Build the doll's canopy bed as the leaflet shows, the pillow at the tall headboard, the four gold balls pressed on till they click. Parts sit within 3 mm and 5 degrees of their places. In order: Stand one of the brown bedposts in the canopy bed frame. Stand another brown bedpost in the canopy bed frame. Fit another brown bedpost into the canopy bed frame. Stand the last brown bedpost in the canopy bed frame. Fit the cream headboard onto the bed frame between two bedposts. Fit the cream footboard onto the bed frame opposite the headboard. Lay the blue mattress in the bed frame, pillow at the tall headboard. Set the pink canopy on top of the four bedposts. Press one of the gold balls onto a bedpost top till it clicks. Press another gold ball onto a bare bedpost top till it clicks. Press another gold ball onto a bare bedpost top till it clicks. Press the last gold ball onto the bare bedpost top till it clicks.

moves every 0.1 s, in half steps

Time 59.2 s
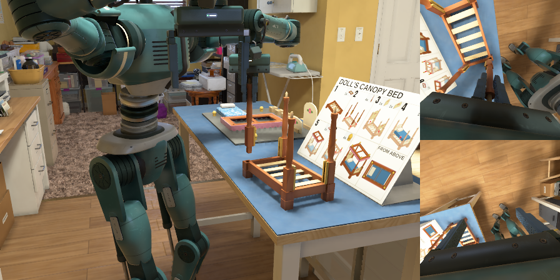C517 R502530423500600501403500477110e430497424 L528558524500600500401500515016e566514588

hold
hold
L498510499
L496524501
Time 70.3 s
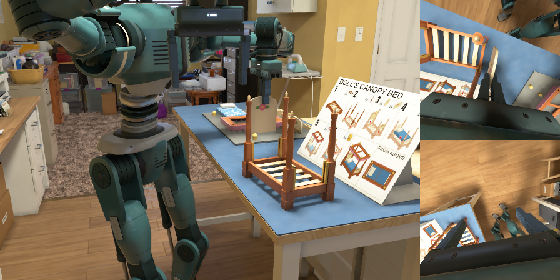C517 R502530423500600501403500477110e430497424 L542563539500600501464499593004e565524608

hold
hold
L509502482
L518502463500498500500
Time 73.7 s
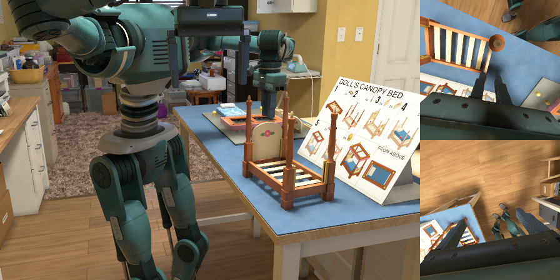C517 R502530423500600501403500477110e430497424 L543571536500600499458500591026e565528606

L467498595502468501500
L466510605500464500500
L478518608499462502500
L497520605499462502500
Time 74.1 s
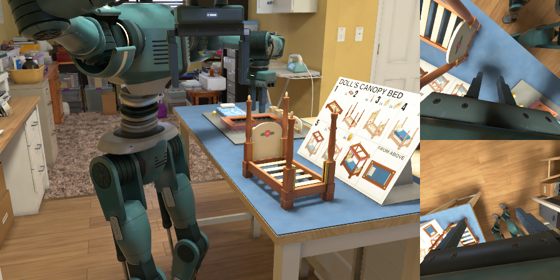C517 R502529423500600501403500477110e430497424 L538573558500600499436500576032e560527627

L528522598502462501500
L555522591502462501500
L568522588502464501500
L570522589502464501500
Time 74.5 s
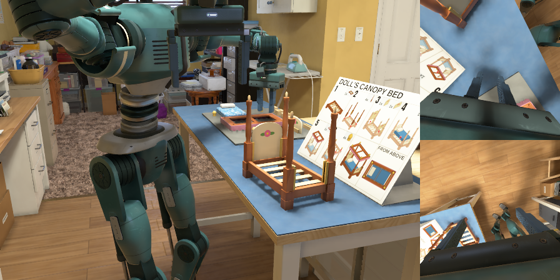C517 R502529423500600501403500477110e430497424 L550578577499600500417500556032e546522650

L563520591500464500500
L557520596501464498500
L555522599501464498500
L553522599502464501500
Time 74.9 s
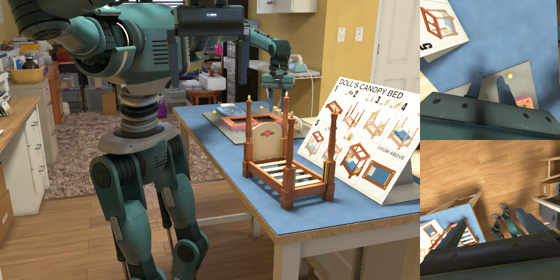C517 R502529423500600501403500477110e430497424 L562582597500600499405500532032e531515663

L553522599502464501500
L553522599501464498500e459484522
L551522598501464498500
L553520599500464500500
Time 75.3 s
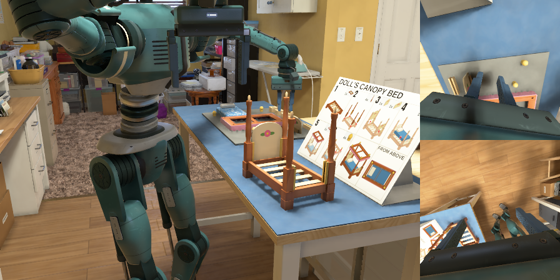C517 R502529423500600501403500477110e430497424 L573587618500600500400500506032e522511668

L551522598502466501500
L551522598502466501500
L551522598501464498500
L548520591501466498500
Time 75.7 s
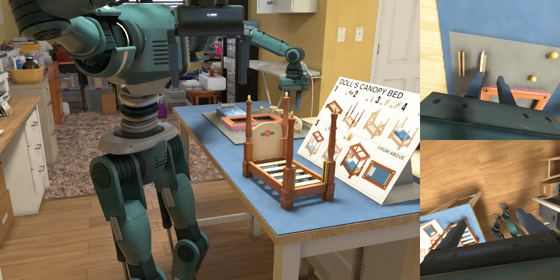C517 R502529423500600501403500477110e430497424 L585592639500600500402500479032e521509669

L530512560502478499500
hold
L500500500500500500500
hold
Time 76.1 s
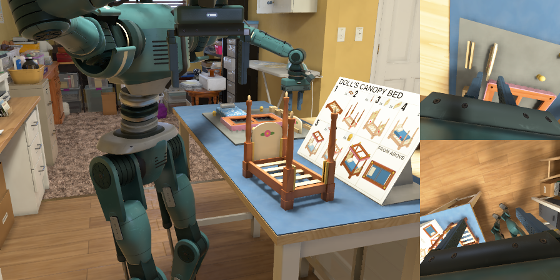C517 R502529423500600501403500477110e430497424 L587593644500600500404500473032e522510668

hold
L502520499
L503540497501502498500
L503548497
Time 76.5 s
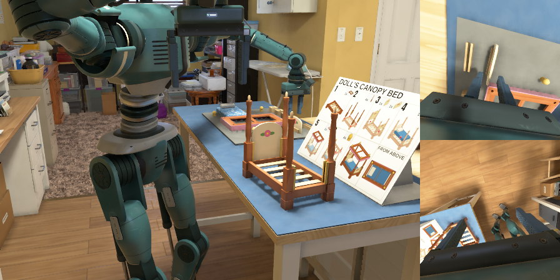C517 R502529423500600501403500477110e430497424 L588598643500600500403500474032e523511667

L501542498
L500526500
hold
hold
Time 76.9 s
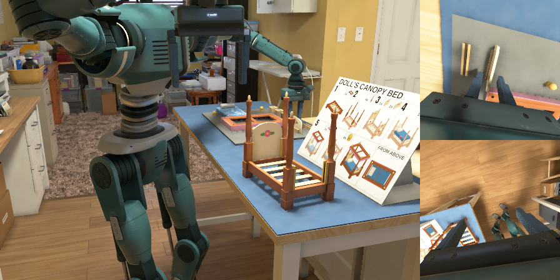C517 R502529423500600501403500477110e430497424 L588603643500600500403500474032e525512666

L500500500500500500468
hold
hold
hold
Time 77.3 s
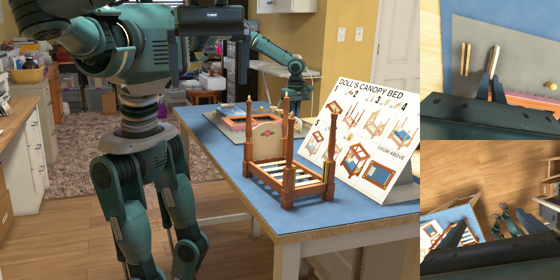C517 R502529423500600501403500477110e430497424 L588603643500600500403500474005e525512666

hold
hold
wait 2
L500474500
L500450494
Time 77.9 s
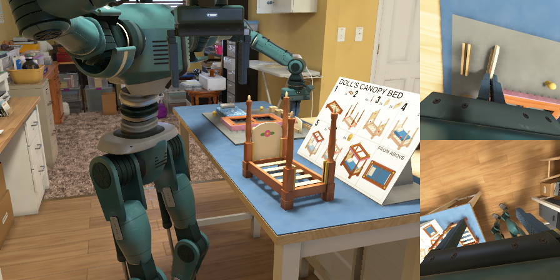C517 R502529423500600501403500477110e430497424 L588601643500600500403500474004e525512667

L498444468500508500500
L496450437500518500500
L497456410499526502500
L496460398499528502500
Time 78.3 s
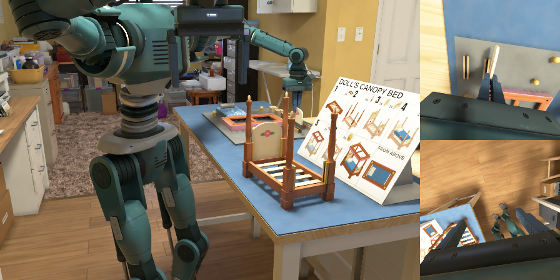C517 R502529423500600501403500477110e430497424 L587590632500600500401500485004e525511667

L494462391500530500500
L494462391500530500500
L493464393500530500500
L495464393500530500500
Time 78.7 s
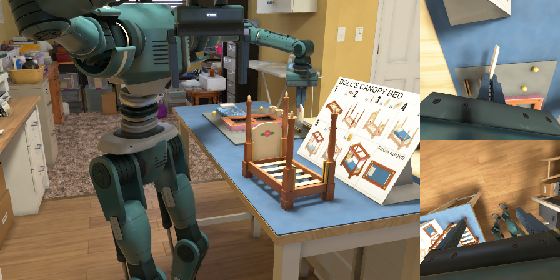C517 R502529423500600501403500477110e430497424 L585582609500600500400500508004e533516662

L495462393500530500500
L494462391499530502500e561518448
L494462391498530501500e561512440
L495462393500530500500e562510431
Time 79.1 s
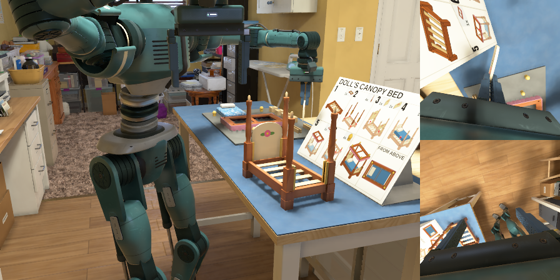C517 R502529423500600500403500477110e430497424 L584574586500600500404500530004e546520651

L493464393500530500500e559510427
L494464391500530500500
L492466390500530500500
L489470392500530500500
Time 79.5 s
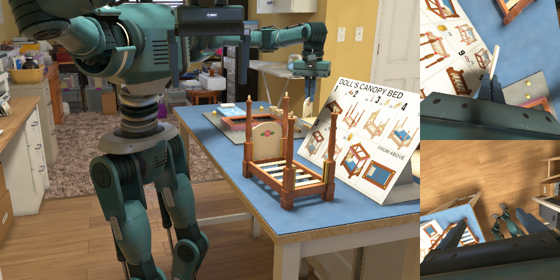C517 R502529423500600500403500477110e430497424 L582566563500600500414500550004e558522633

L483484392498530499500
L475498390498532499500
L468512392500530500500
L464518393500530500500e518502408
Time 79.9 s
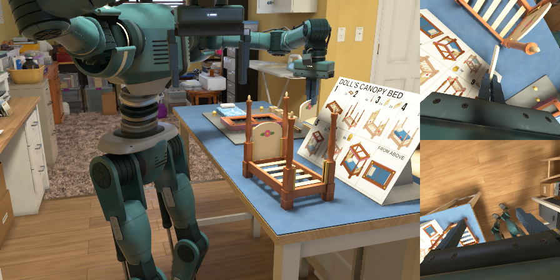C517 R502529423500600500403500477110e430497424 L577565540500600501427500568004e564523612

L464522395498530499500
L465522396499530498500
L464524395498530499500
L462524393500530500500
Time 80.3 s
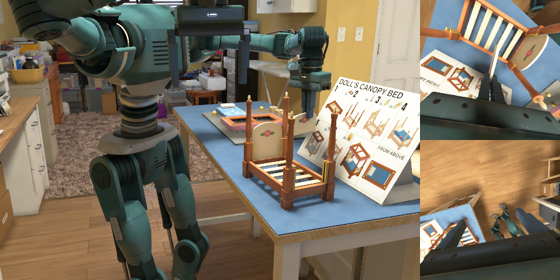C517 R502529423500600500403500477110e430497424 L569569517500600500444500583004e565525592

L464522395500530500500
L467520396498528499500
L487516399498522499500
L506510408499512498500
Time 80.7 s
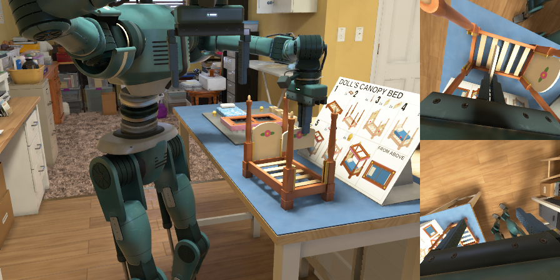C517 R502529423500600500403500477110e430497424 L562574495500600500462500592004e560526570

L508502444499506498500
hold
hold
hold
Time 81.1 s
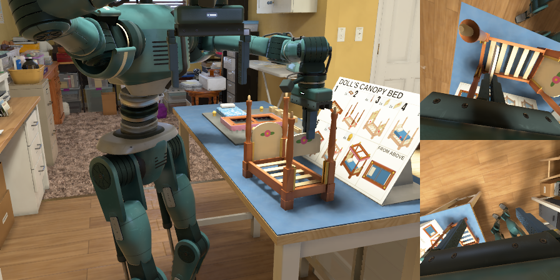C517 R502529423500600500403500477110e430497424 L563574488501600500464501593004e557525563

hold
hold
L509502482501498502500
L515504465
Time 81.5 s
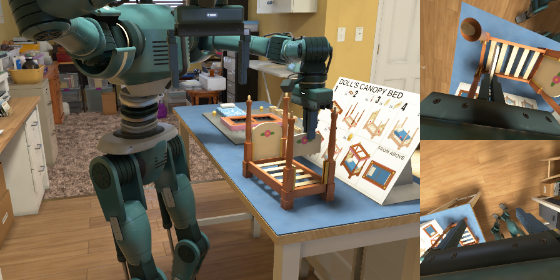C517 R502529423500600500403500477110e430497424 L564574487500600500464500593004e556525561

L515506458499498502500
L513506468
L508502484
hold
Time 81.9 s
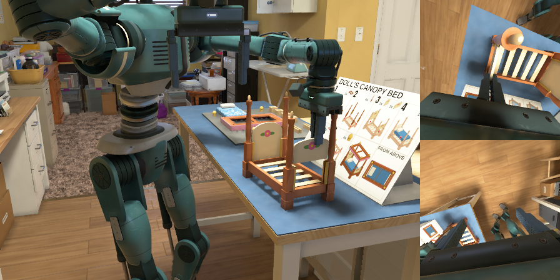C517 R502529423500600501403500477110e430497424 L566575480499600500463500593004e552524554

hold
hold
L500508500
L500516500
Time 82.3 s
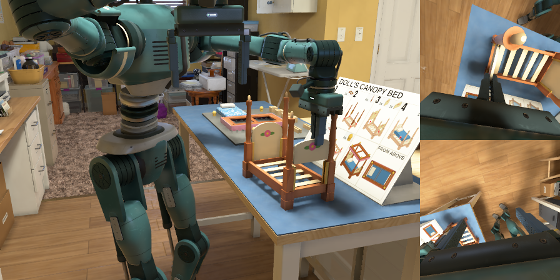C517 R502529423500600501403500477110e430497424 L567576480499600500463500593004e552524554

L500520500
L500516500
L500510500
hold
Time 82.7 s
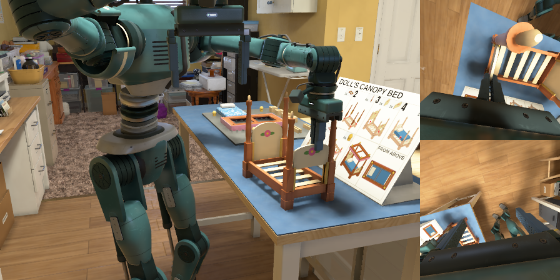C517 R502529423500600501403500477110e430497424 L567579480499600500463500593004e552526554

hold
hold
L498522499
L500546500e496516501
L500556500
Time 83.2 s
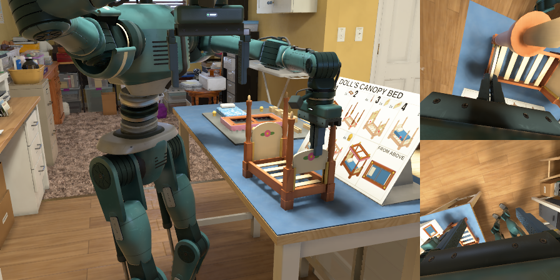C517 R502529423500600501403500477110e430497424 L566584480499600500463500593004e551528554

L500552500
L500540500
L500528500
hold
